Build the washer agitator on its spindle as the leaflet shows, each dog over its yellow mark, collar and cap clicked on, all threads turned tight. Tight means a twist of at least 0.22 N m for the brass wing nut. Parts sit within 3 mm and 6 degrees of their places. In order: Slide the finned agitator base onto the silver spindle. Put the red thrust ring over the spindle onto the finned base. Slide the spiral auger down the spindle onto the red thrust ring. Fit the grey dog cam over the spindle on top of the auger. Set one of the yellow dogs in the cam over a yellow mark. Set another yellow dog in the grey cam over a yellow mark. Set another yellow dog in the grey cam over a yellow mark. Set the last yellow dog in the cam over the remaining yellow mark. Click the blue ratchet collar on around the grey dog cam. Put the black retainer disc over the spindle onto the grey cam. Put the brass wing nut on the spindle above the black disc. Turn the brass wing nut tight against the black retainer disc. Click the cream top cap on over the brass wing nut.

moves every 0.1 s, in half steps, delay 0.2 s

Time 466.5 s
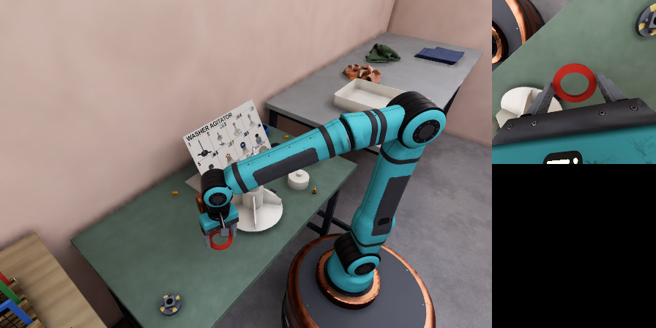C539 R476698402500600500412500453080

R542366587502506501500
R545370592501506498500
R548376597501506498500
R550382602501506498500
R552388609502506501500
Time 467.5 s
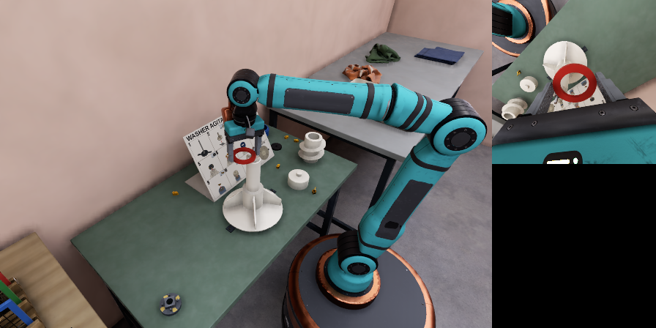C539 R496646443499600499408499461080

R531538560503502499500
R518544535
R508530516
hold
hold
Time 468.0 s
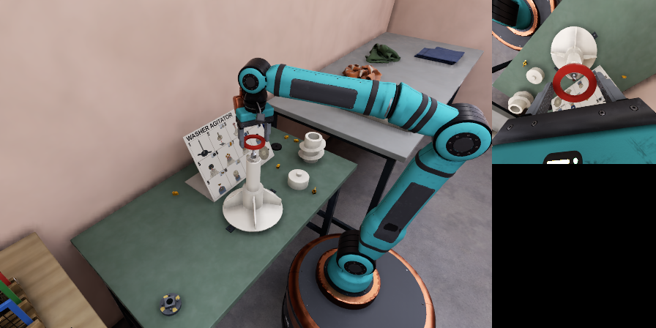C539 R503647458500600500407500463080

hold
hold
hold
R501500498
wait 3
R503514499
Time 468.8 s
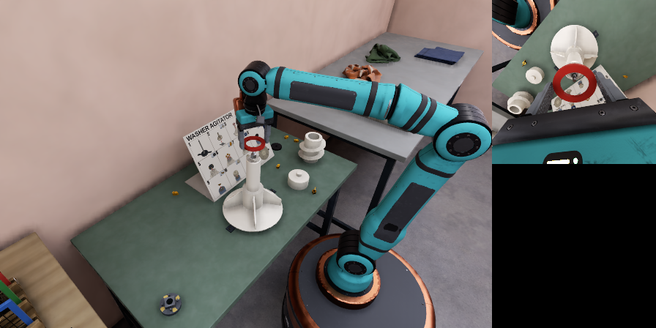C539 R503649459500600500407500463080

R503530499
R503548499
R501554498
R501554498
R501548498
R503542499
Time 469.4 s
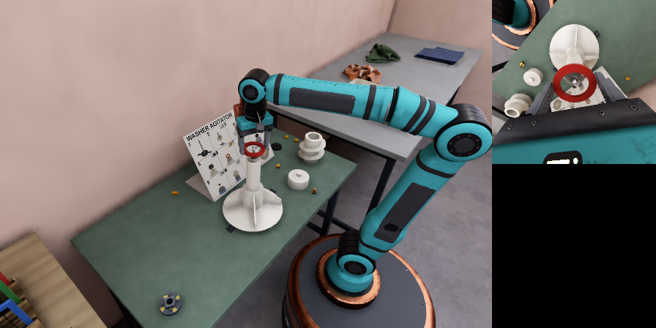C539 R503656459500600500407500463080

R503536499
R503532499494500500500
R503528499488500497500
R502522501480500492500
R503518499472500489500
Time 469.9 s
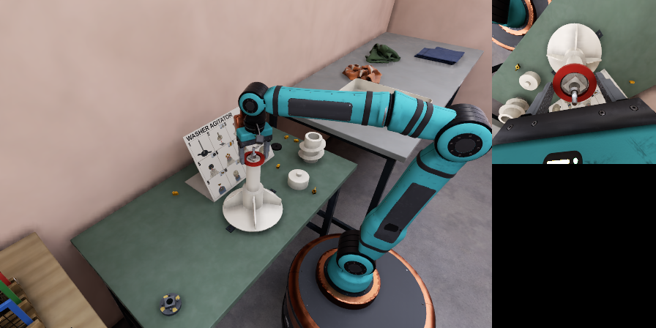C539 R503665458500600499407500463080

R500512500467500487500
R501510498463500485500
R502508501461500484500
R502510501459500484500
R502516501459500484500
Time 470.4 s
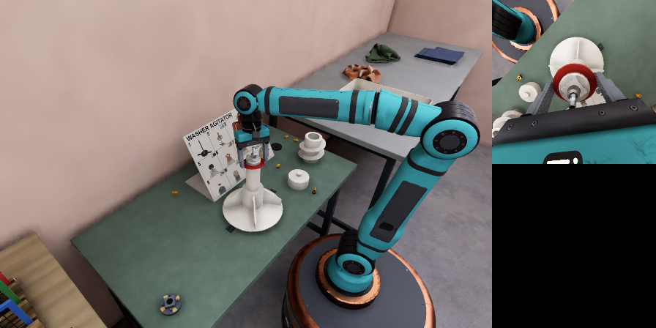C539 R503670458508597479407500463080

R502522501459500484500
R502530501459500484500
R502534501459500484500
R502544501461500484500
R500554500463500485500
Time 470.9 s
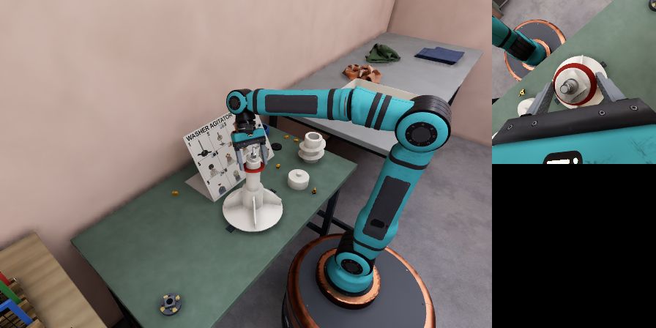C539 R503674458519585451407499463080

R502558501469500486500
R502558501475500488500
R502554501483500493500
R502552501489500496500
R502546501494500498500
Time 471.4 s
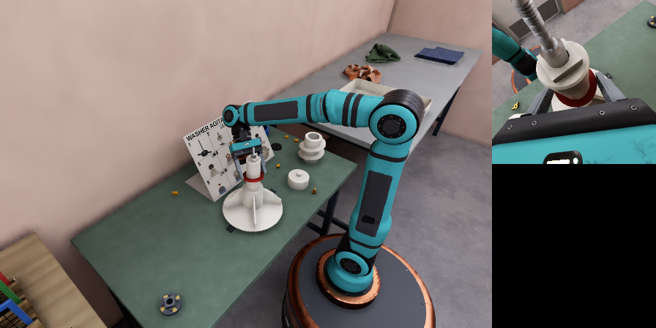C539 R503685459527567431407500463080

R502538501496500499500
R500532500
R500526500
R502516501
R503508499
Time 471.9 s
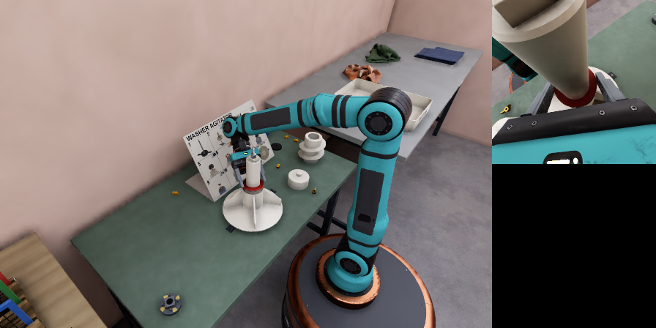C539 R503695459529561427407500463079

R503502499
hold
hold
R503498499
hold
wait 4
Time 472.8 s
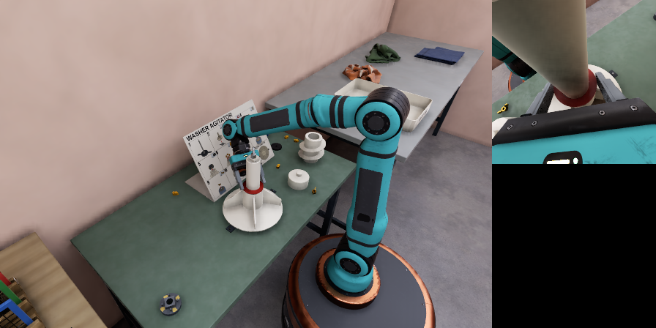C539 R503697459529562427407500463080

hold
hold
R503498499500500500519
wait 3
R499494504
R493482519
R488466541502500501500
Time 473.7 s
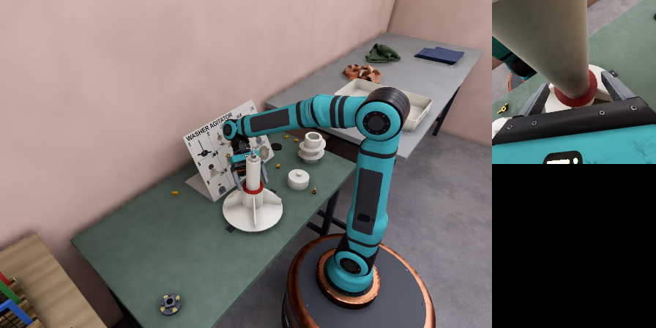C539 R503697459529562427407500463099

R495450571509500504500
R512440599520500508500
R543440620533500513500
R574448630543498517500
R602466628543498517500
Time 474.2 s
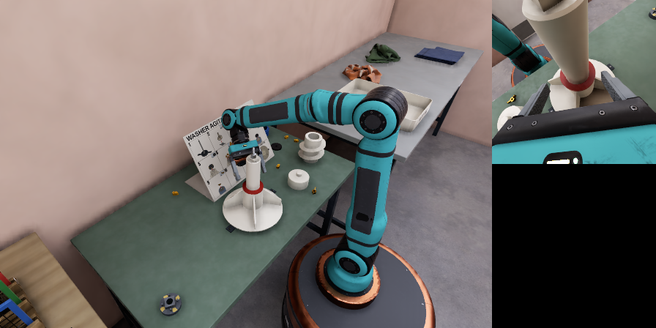C539 R502690470528566430407500463099

R619482624537498515500
R627496619532500513500
R632500617529500509500
R633502615529498509500
R634502614529498509500
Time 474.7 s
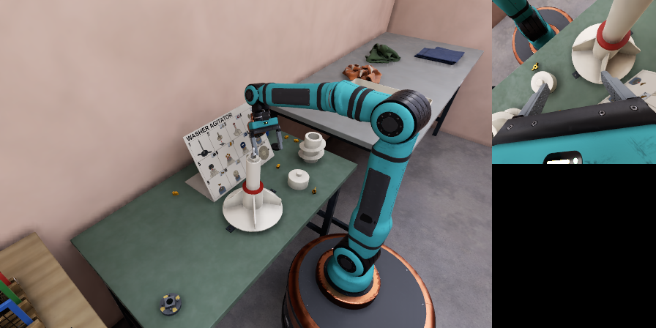C539 R522683497519585451407499463099

R634502614529498509500
R634502613529498509500
R634500613529498509500
R631502610531500510500
R619514601538500513500
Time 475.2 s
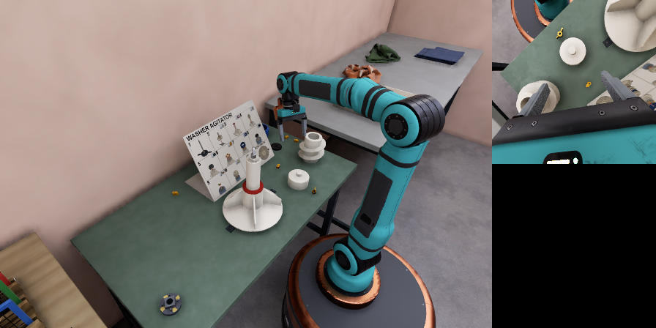C539 R551684522511594468407499463099

R601528583544500515500
R569540553540498513500
R538542528527498508500
R515530510516498504500
hold
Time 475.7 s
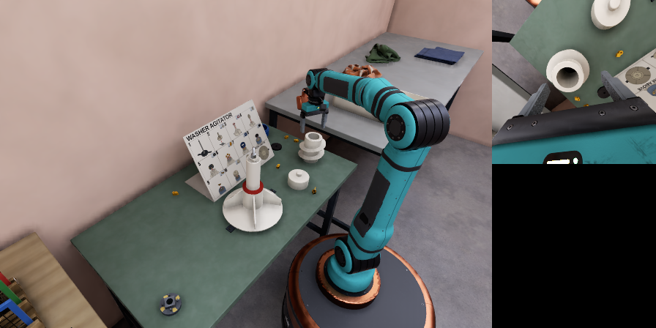C539 R574688542501600493407499463099

hold
hold
R501500498
hold
hold
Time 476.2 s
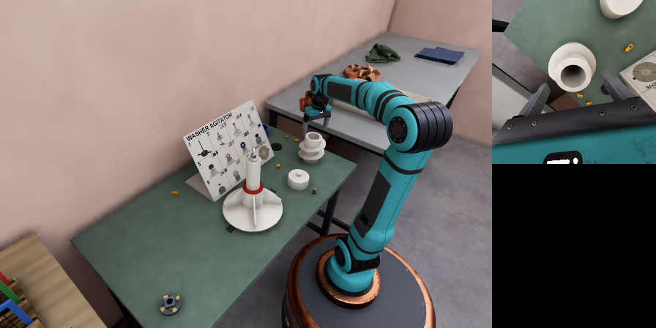C539 R576692544500600500407500462099

hold
R499498497
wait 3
R503512499
R504528502
R504542502
R502546501
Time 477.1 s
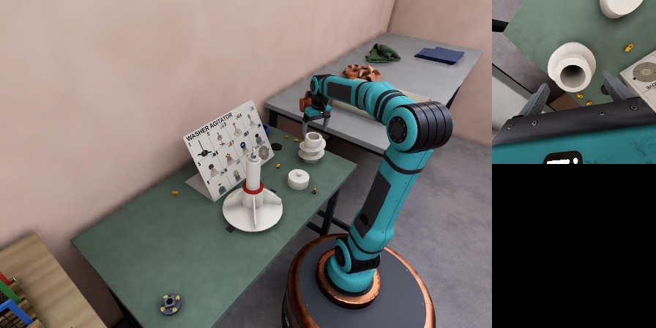C539 R576693544500600500407500462099

R503540499
R501532498
R501518498
R501508498500500500460
R501502498500500500460
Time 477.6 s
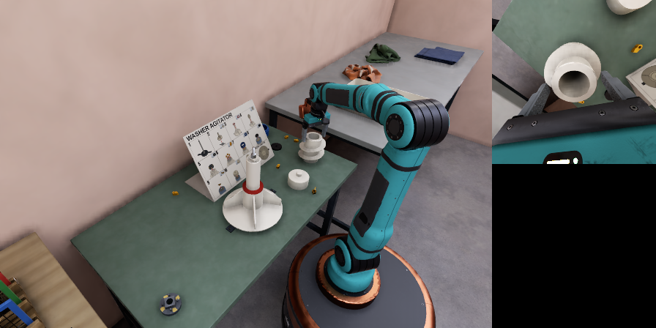C539 R577702545500600500407500462099

R501498498500500500460
R501498498500500500460
R499494497500500500490
R498474495500500500490
R491448490500500500490
R473416476
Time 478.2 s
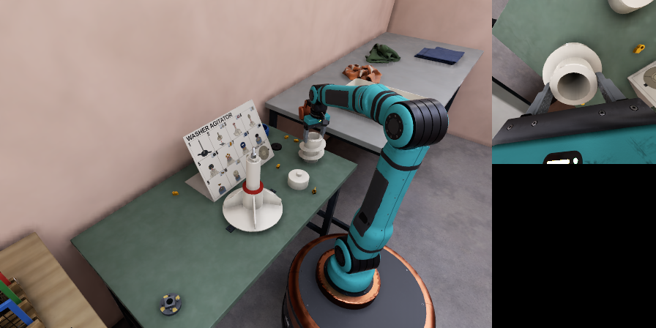C539 R576704545500600500407500462079

R454392460
R434376443
R425366435
R421364429
R418364426
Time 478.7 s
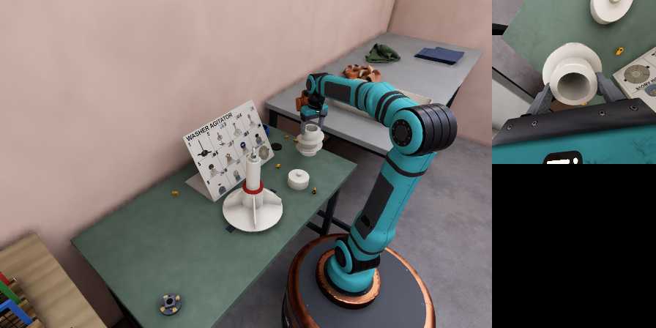C539 R570687539500600500407500462079

R418368421
R416372414
R415378407
R413384400
R412392393
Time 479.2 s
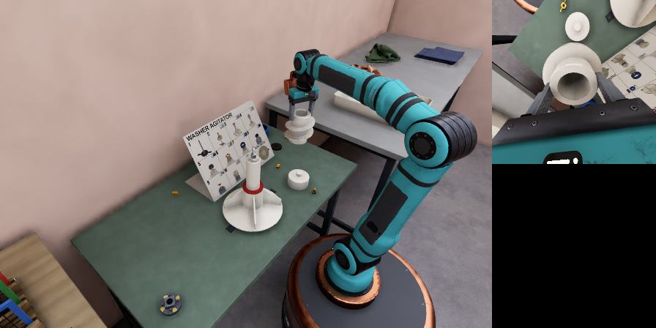C539 R552659523500600500407500462079

R411396389
R413402385
R412406382
R412408380
R411408380
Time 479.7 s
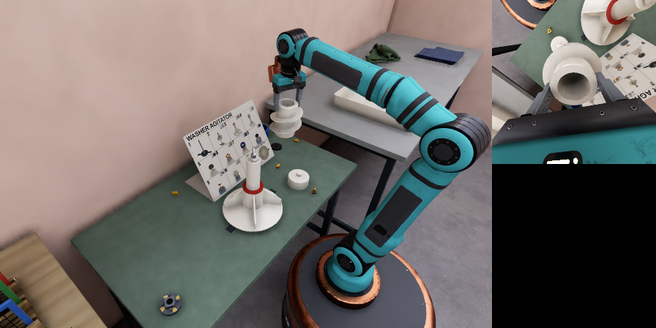C539 R533636501500600500407500462079

R411416380
R411432378
R417466385
R430500396
R448522425
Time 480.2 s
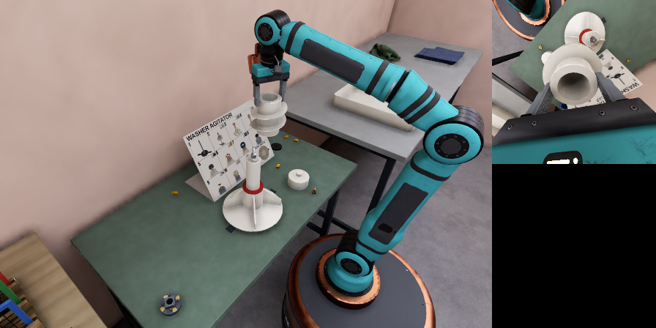C539 R514618475500600500407500463079

R468530452
R484520476
hold
R500500496
hold
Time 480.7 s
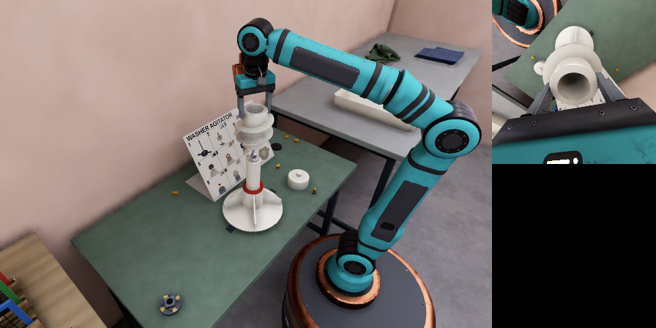C539 R503620460500600500407500462079

hold
R503518499
R504540501
R504562500
R503572499
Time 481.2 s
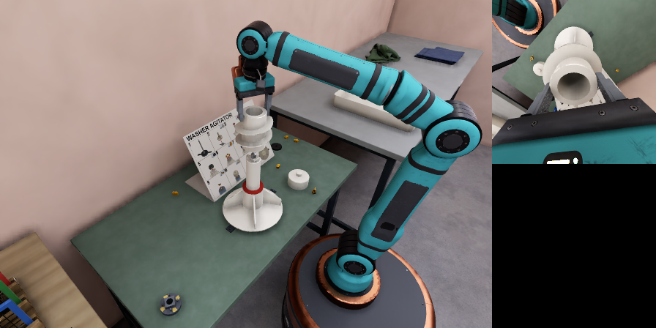C539 R503623460500600500407500462079

R503578499
R503584499
R503598499
R503610499
R503616499
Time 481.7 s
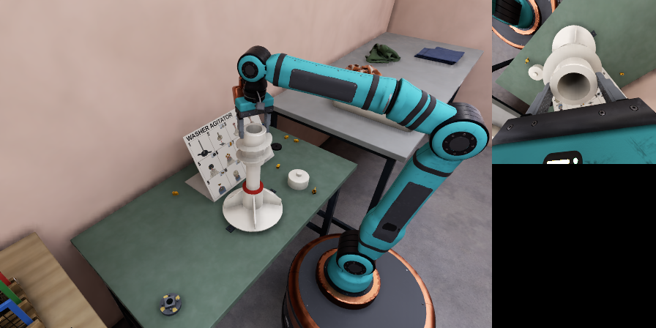C539 R503641460500600500407500462079

R503610499
R503588499
R503564499
R503544499
R503530499
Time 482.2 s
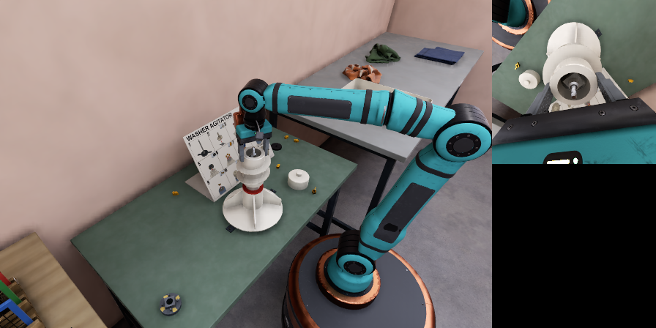C539 R503664460500600500407500462079

R503518499
hold
hold
R503496499
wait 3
R503498499500500500519
hold
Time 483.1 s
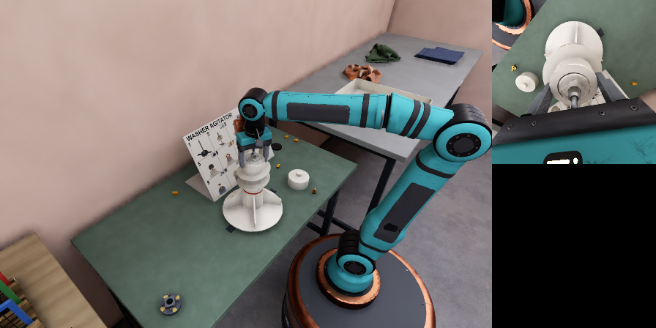C539 R503670460500600500407500462079

hold
hold
R500496500
R501480498
R500456496
R493426480
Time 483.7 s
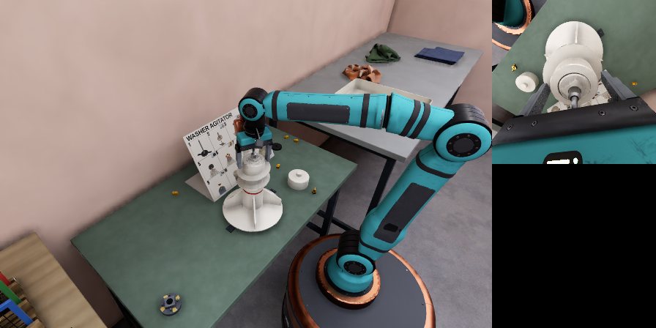C539 R503670460500600500407500462098

R485406457
R467428422
R448470388500500500482
R433516367
R425544360
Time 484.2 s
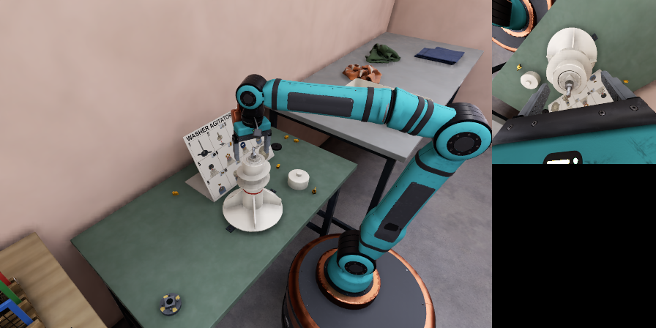C539 R501657455500600500407500462098

R423558359
R423564361
R421568364
R420574368
R418580372
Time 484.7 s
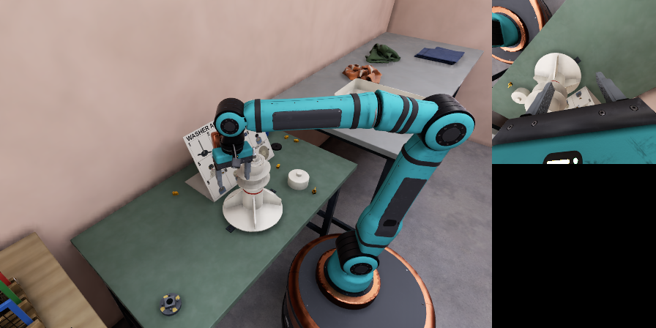C539 R485663425500600501407501462080

R419586376
R418592383
R416596388
R414600392
R415602395
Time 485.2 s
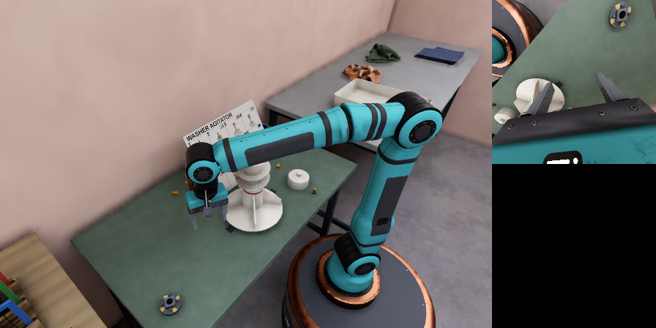C539 R467681398500600501407501462080

R415602396
R416602399
R422596406
R431586416
R451572439
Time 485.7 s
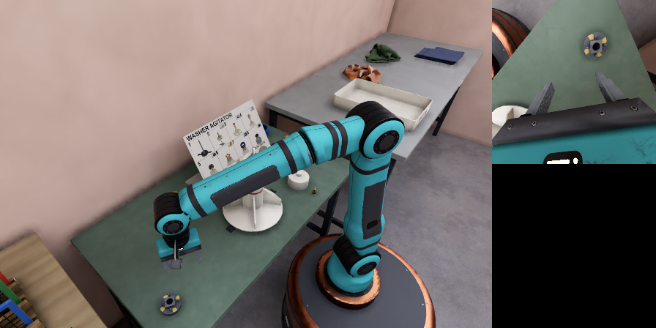C539 R448702375500600500407501462080

R471562465
R489540485
hold
R501504498
hold
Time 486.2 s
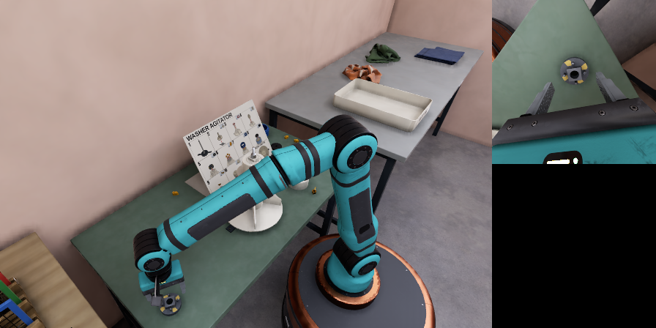C539 R438718362500600500407500462080

hold
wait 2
R503496503
R503494503
hold
hold
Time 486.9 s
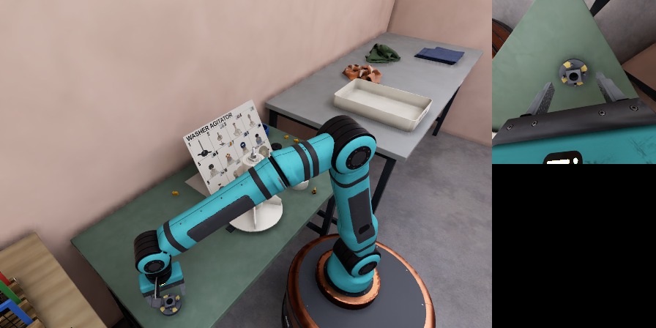C539 R437719362500600500407500462080

hold
R502514501
R502530501
R502546501
R504550500
R504544500
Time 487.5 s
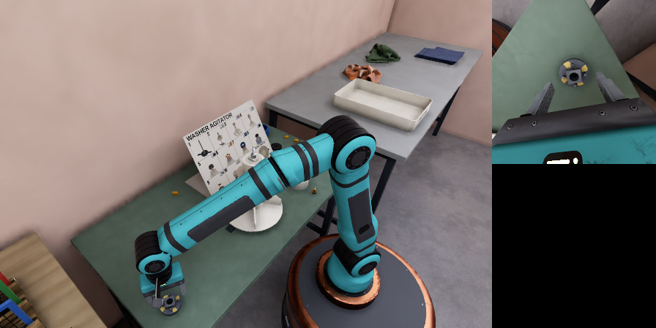C539 R437721362500600500407500462080

R504536500
R502520501
R502508501500500500460
R502500501500500500460
R502496501500500500460
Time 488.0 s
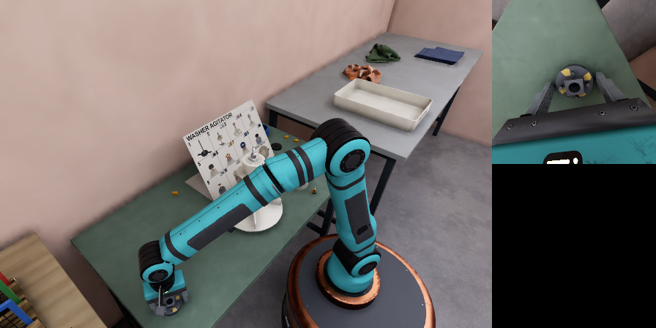C539 R438730362500600500407500462080

R502496501500500500490
R502494501500500500490
R503474503500500500490
R510450508500498500500
R524424527499490502500
R539406548500482500500
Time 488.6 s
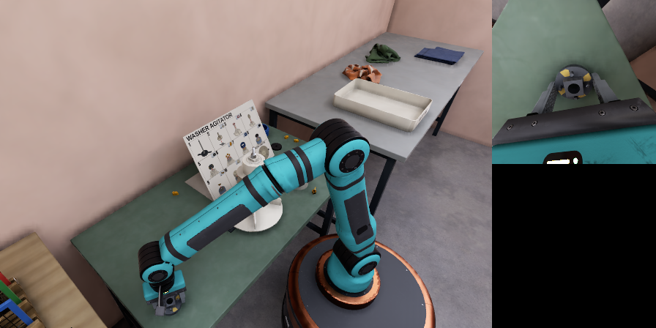C539 R438730363500600500407500462065

R552390568500476500500
R561380577500472500500
R566376583502470501500
R567376588502472501500
R567380592502474501500
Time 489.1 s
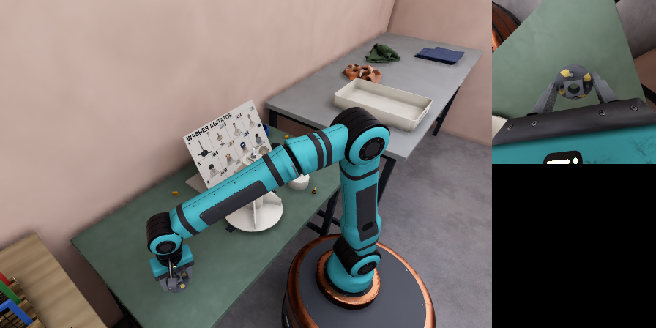C539 R445710373500600499413500451065

R569384597500476500500
R572390601501480498500
R571394606501482498500
R572400609501484498500
R572402614500486500500
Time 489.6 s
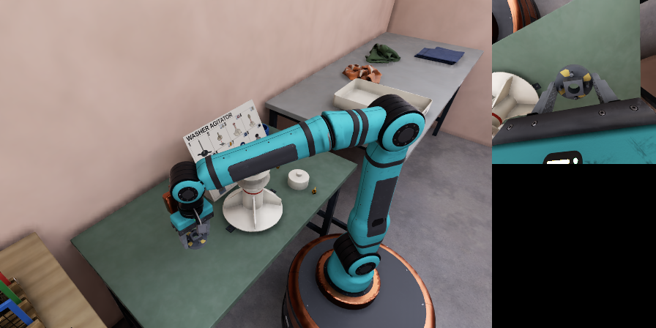C539 R460685393499600500424499435065

R575406615500488500500
R575406617501490499500
R575408617503490500500
R574408617503490500500
R574406616503490500500
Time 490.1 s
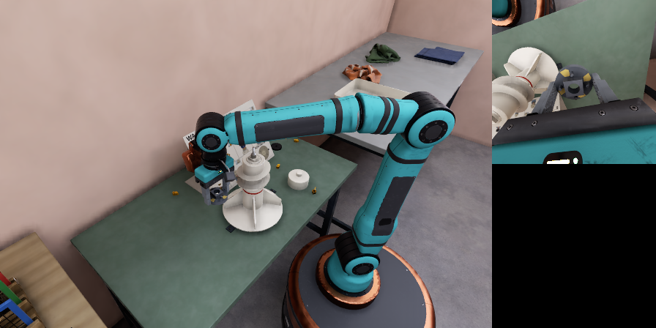C539 R475664417500600499431499427065

R574408616501490499500
R575416618502490499500
R574434618502490499500
R568476604
R559518586502496499500
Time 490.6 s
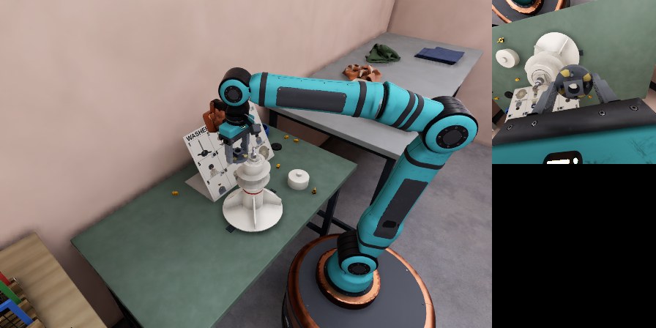C539 R491645442500600499437499422065

R541544557
R525544534
R511530514
hold
hold
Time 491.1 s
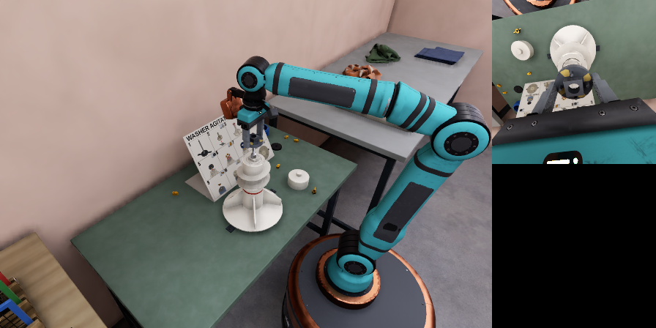C539 R503646459500600500440500420065

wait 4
R502500499
hold
hold
hold
R500512497
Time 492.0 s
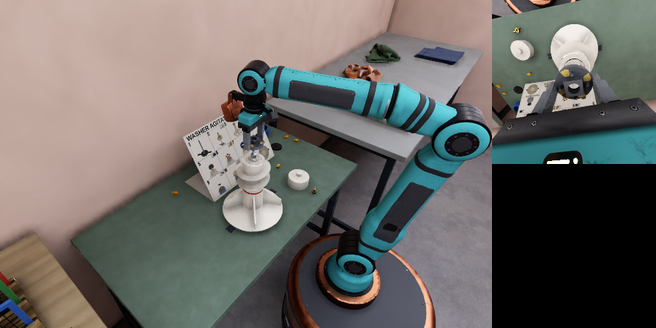C539 R503649460500600500440500420065

R500528497
R499540498
R502544499
R502538499
R503534500
R502528499
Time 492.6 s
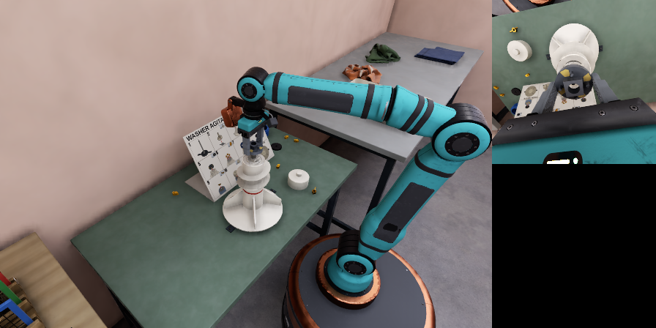C539 R503655460500600500440500420065

R502526499
R502526499
R502522499
R502518499
R502508499
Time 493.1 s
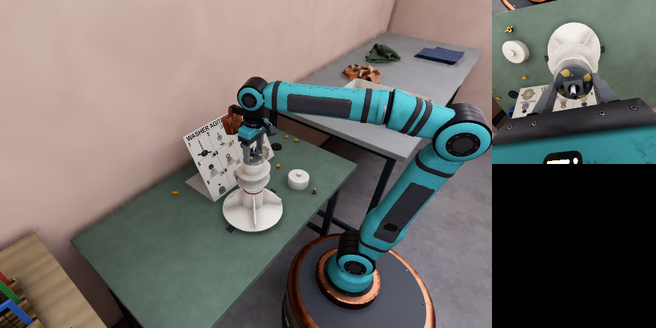C539 R503661460500600500440500420065

hold
hold
R502500499500498500513
hold
hold
hold
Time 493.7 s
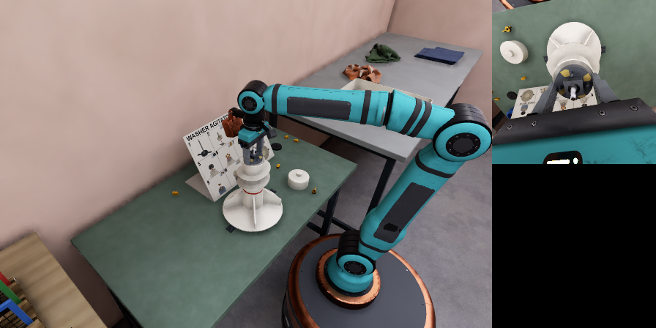C539 R503664460500600500440500420073

R503484500
R503462500
R505434514
R509412533
R519412566501502502500
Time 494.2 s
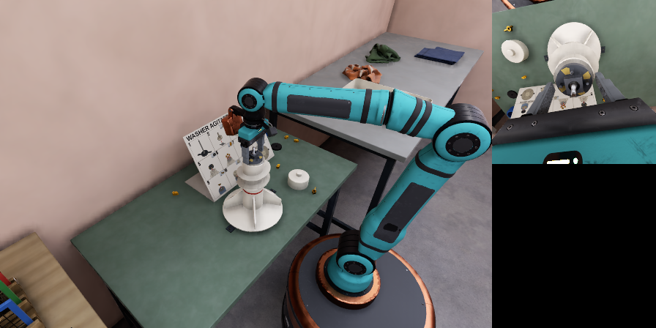C539 R503661460500600500441500420078

R532434601500506500500
R545476624500510500460
R551522634500512500460
R555556635500514500462
R557572634502516499500
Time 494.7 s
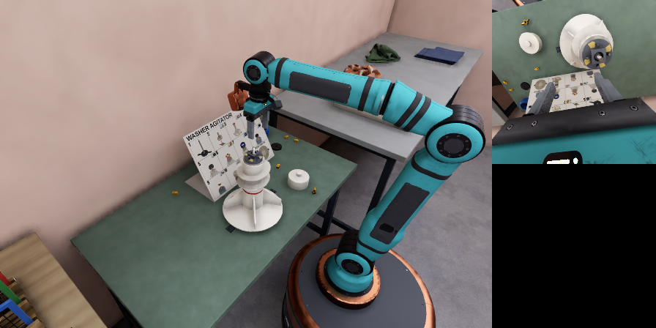C539 R508648478500600499438499422063

R557576635502516499500
R556578635501516499500
R557578633503516500500
R557576635503516500500
R557576633503516500500
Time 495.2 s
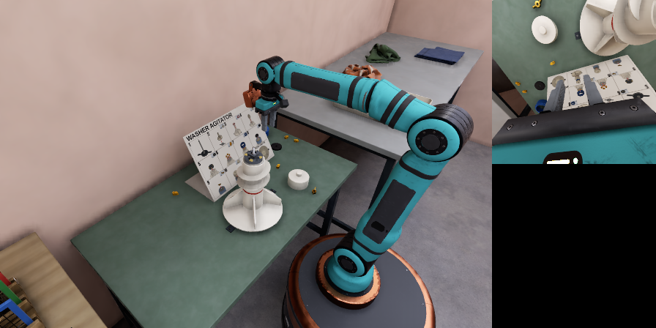C539 R520663507499600499429499430036

R556578634501516499500
R556578634501516498500
R556578636501516498500
R557576634503516500500
R557576633503516500500
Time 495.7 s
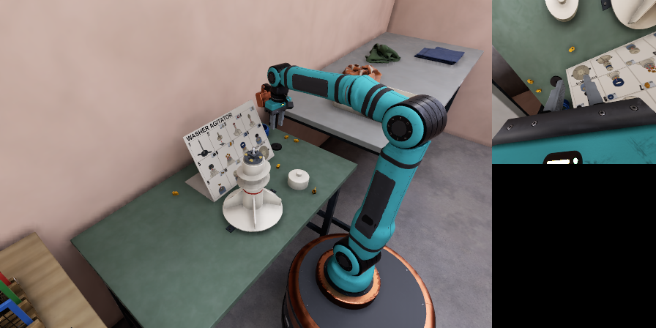C539 R531679536499600499421499439036

R556580631503514500500
R555584629501514498500
R554592623501510498500
R550600616
R548602603503504499500
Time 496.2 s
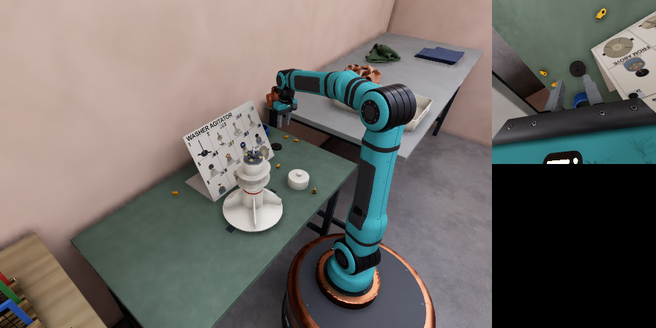C539 R543696565499600499415499448036

R541598587
R532584565
R519568539
R509546517
R502524504
